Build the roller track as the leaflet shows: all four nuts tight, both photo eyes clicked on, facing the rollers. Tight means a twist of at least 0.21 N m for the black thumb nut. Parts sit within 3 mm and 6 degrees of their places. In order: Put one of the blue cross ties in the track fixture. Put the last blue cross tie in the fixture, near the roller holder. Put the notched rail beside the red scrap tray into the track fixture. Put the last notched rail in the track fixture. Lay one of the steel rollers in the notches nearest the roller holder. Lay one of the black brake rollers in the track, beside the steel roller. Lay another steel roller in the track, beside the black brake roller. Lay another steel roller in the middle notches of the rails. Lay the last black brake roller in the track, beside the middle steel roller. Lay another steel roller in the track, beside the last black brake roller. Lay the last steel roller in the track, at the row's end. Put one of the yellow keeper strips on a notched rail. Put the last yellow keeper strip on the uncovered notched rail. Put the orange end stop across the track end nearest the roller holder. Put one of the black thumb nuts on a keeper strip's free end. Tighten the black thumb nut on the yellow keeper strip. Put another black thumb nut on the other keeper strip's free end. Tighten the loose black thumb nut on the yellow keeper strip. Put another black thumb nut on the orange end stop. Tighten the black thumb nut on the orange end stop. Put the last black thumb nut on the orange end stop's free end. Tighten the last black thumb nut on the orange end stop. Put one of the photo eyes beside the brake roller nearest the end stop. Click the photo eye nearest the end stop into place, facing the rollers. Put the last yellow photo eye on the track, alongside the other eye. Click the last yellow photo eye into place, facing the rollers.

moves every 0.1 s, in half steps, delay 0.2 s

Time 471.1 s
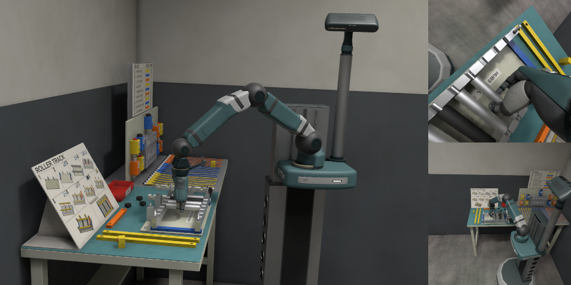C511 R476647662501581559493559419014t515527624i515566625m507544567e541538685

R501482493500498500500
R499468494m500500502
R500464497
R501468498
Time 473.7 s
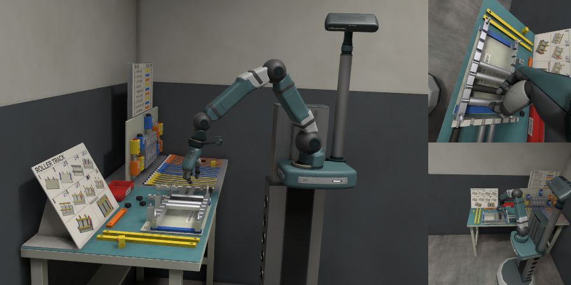C511 R485625686512589544441542431013t515527624i515567625m507544574e562514703

R519498559490534512500
R519500556490534512500
R521500557490534512500
R519498559490534512500
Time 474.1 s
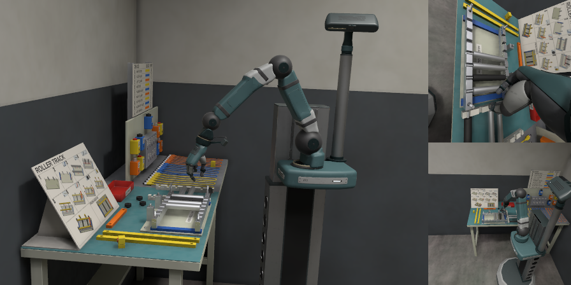C511 R489625697514593534422532445013t515527624i515567625m507544574e569510708

R521498560490536512500
R521500560490536512500
R521500560489536514500
R519498559490536515500
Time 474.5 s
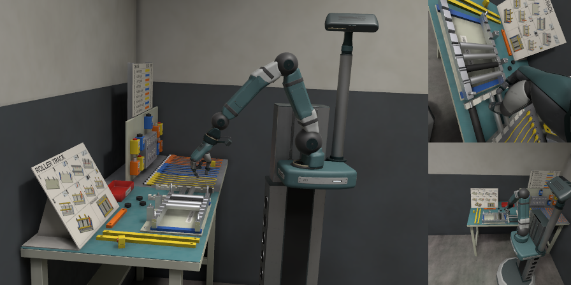C511 R493625708513596524409521465013t515527624i515567625m507544574e575507712

R521498560490534515500
R522500559490534512500
R522510556490532512500
R517522549493528512500
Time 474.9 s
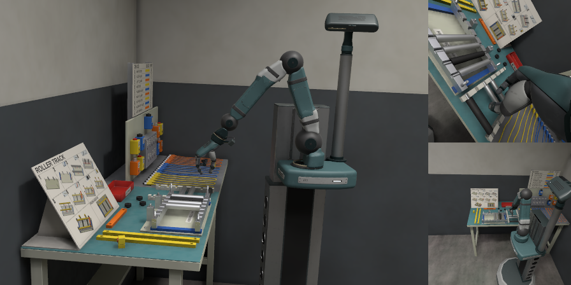C511 R497625719507599513401509488013t515527624i515567625m507544574e581506715

R512550536495520509500
R507574521496512505500
R504576511
R501556506
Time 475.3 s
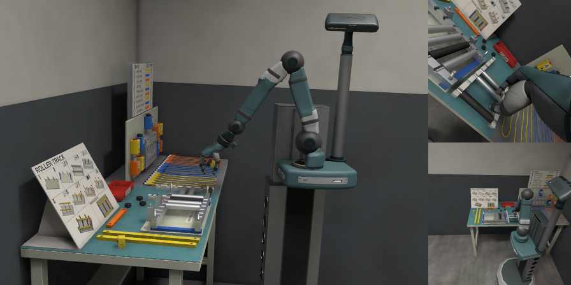C511 R500630727501600506400501507013t515527624i515567625m507544574e580506718

R503530502
R502510501
hold
hold
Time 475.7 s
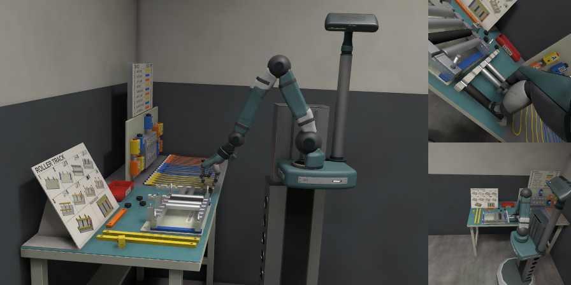C511 R501642729501600506400500509013t515527624i515567625m507544574e569510720

R500500500
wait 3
R498528499
R498554499
R497558500
R499538502
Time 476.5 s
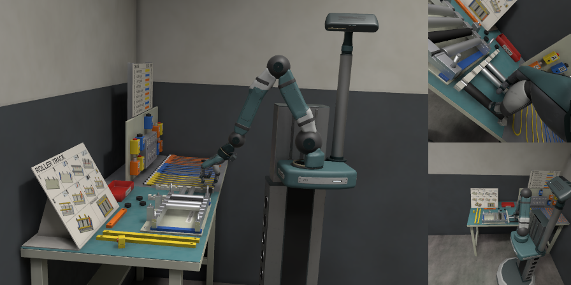C511 R501644729501600506400500509013t515527624i515567625m507544574e567511720

R502522501
R501514498
hold
R500502500
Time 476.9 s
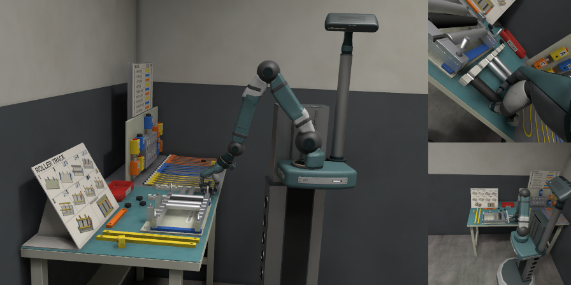C511 R500653729501600506400500509013t515527624i515567625m507544574e558517722

hold
hold
hold
Rt500505500i500496500
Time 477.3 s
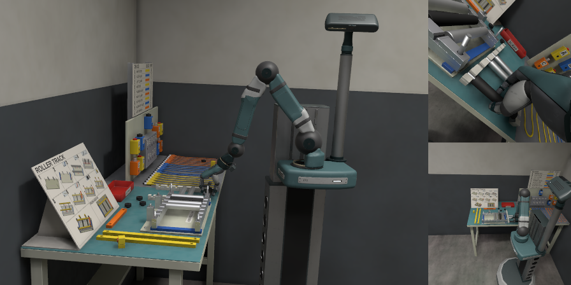C511 R500653729501600506400500509013t515527624i515567625m507544574e557517722

hold
Rt500502500i500496500
R500500500i500499500
Rt501507498i501494498m500500499
Rt501514496i502488496m500500497
Rt501517495i502485495
Rm500500497
Rm500500497
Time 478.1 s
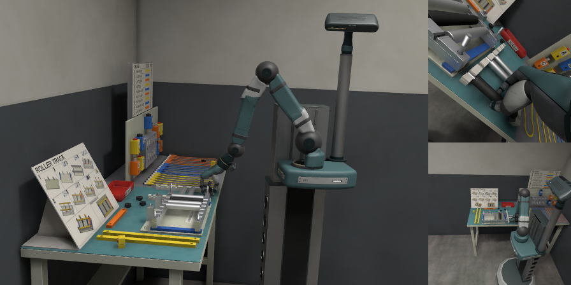C511 R500653729501600506400500509008t515530624i515563625m507544572e557517722

Rm500500497
Rm500500497
hold
Rm500500497
hold
Rm500500497
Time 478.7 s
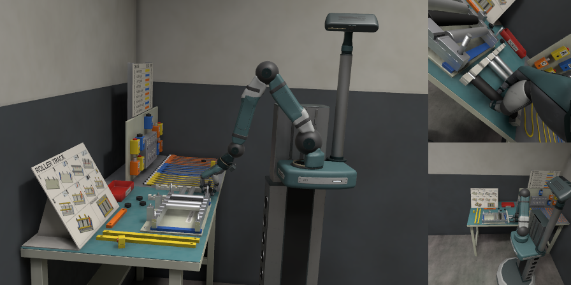C511 R500653729501600506400500509008t515530624i515563625m507544567e557517722

hold
R500496500m500501498
R500492500
R500480500
R500462500
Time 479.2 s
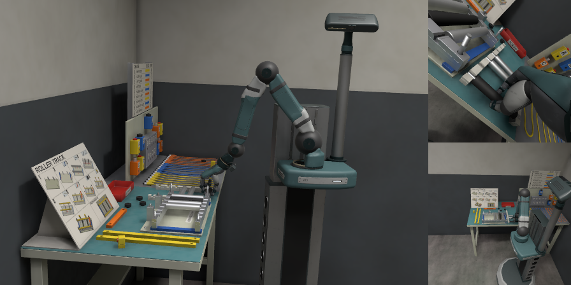C511 R500653729501600506400500509008t515531624i515563625m507544564e557517722

R500438500
R500412500
R498402496501498498500
R496406489502494497500
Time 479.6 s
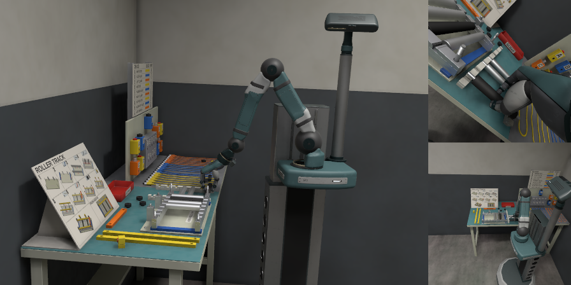C511 R500646729501600506400500509009t515531624i515563625m507545563e564513721

R493428477504486495500
R486452463506480492500
R482476452507472488500
R478490444508468486500
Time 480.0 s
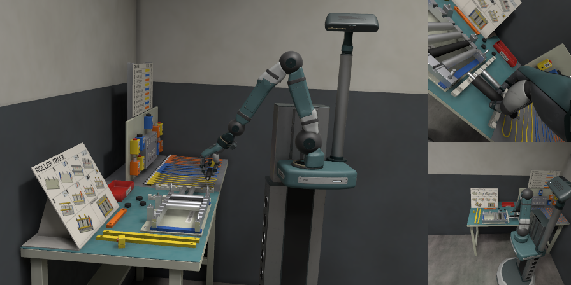C511 R500628727502600507400501505009t515531624i515563625m507545563e581506717

R478498438510466485500
R478500434510464488500
R478500434510464488500
R478500434510464488500
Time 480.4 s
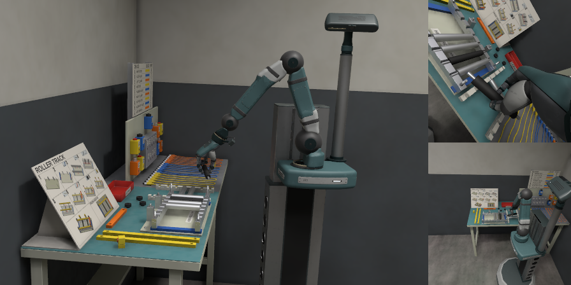C511 R496625717509599515402511484009t515531624i515563625m507545563e580506715

R480500435510466488500
R480500433510466488500
R480498433509466489500
R481500434509466489500
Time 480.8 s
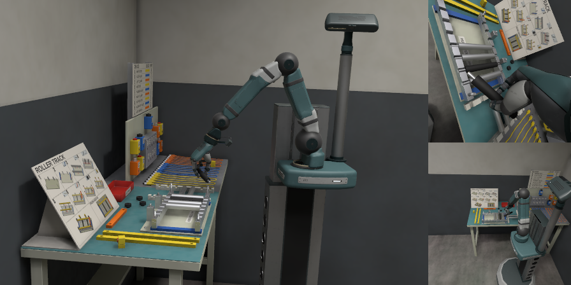C511 R492625705513596525410522461009t515531624i515563625m507545563e574508711

R483500435509466489500
R483500435510466488500
R480500435509466489500
R480500435509468489500
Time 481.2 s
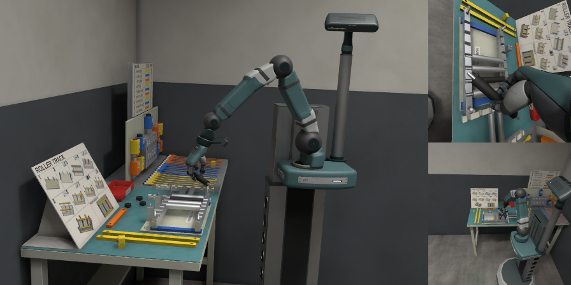C511 R488625692513593535425532443009t515531624i515563625m507545563e568511707

R482500437509468489500
R483500438509468489500
R483500438509468489500
R483500438509468489500
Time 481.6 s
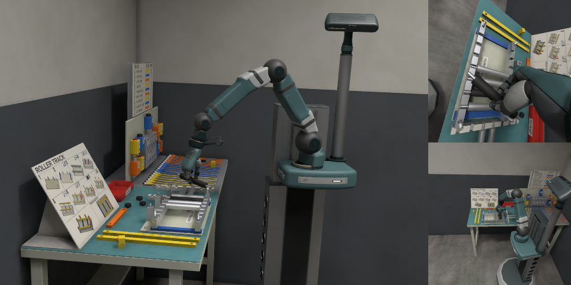C511 R484625680511589544443542429009t515531624i515563625m507545563e561515701

R482500437507468491500
R483502438507468491500
R483502438507468491500
R483502441509470489500
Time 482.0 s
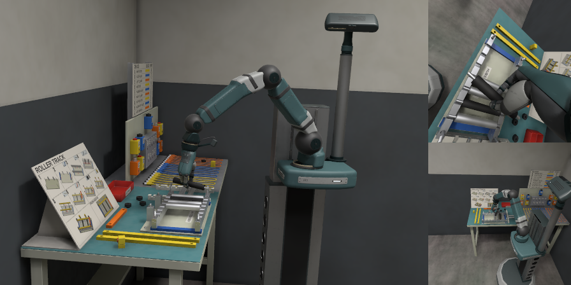C511 R480625668507586551464550421009t515531624i515563625m507545563e555521694

R486510448507474491500
R487524459505478494500
R491544473504484495500
R496560486
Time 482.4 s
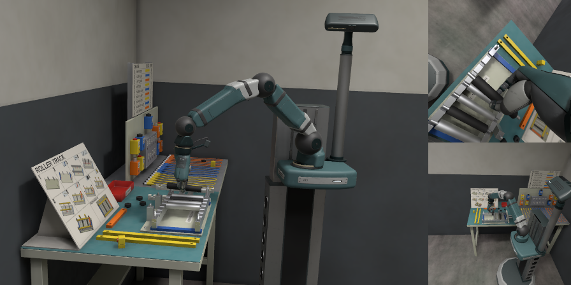C511 R477626656502582557485556419008t515531624i515563625m507545563e549529686

R499564494
R500550500
R500530500
hold
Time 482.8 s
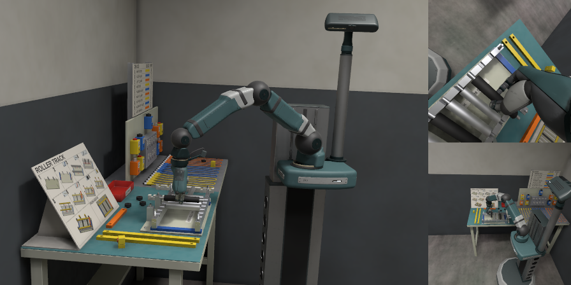C511 R475637652500581558492558419008t515531624i515563625m507545563e544537682

hold
hold
hold
hold
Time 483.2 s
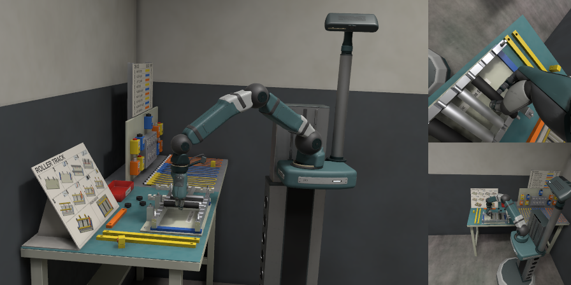C511 R475641652500581558492558419008t515531624i515563625m507545563e543538682

R500504500
R502510501500498500500
R502514501
R500514500
R500514500
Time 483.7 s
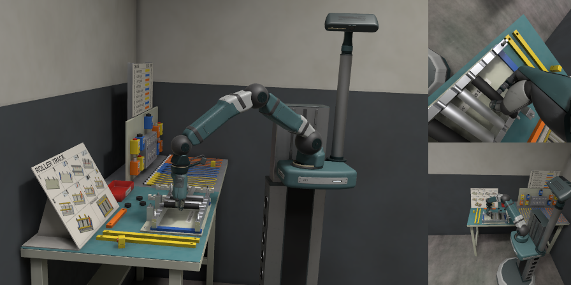C511 R475642652499581558492558419008t515531624i515563625m507545563e543539682

R500512500
R502512501
R502512501
hold
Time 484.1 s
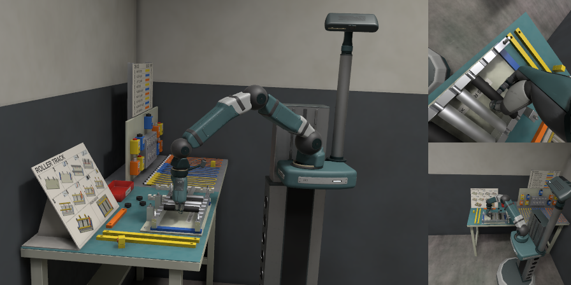C511 R475645653499581558493558419008t515531624i515563625m507545563e542540681

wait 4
R500500500t501508498i501493498
Rt501500500i500499500
Rt500498500i500502500
hold
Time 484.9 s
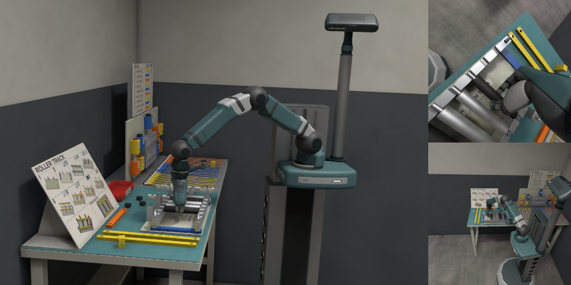C511 R475647653499581558492558419010t515530624i515564625m507545563e541541681

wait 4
R500496497
R499492494
R501482493
R499468494
R500464497t500499500m500499504
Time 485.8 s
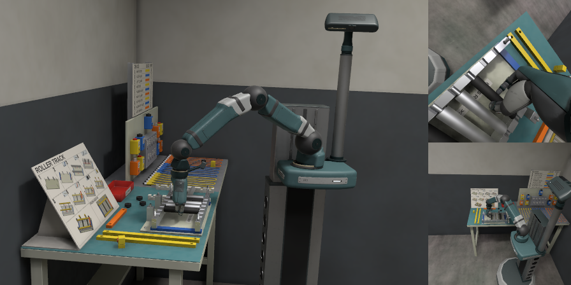C511 R475646652499581558493558419012t515528624i515565625m507545563e541541681

R501470498m500499506
R500480500i500501500m499500505
R500490500m499500504
Rm499501503
